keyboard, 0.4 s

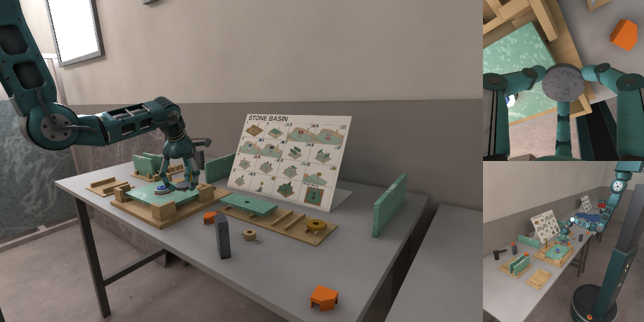R -199 288 827, 0 100 0, -11 0 -99, 50, tips 0 -33 152, 29 17 152, -29 17 152. Base. Camera 383, -2 26 96, 100 7 0

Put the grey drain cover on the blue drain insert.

> a65 r10 w60 q7 x15
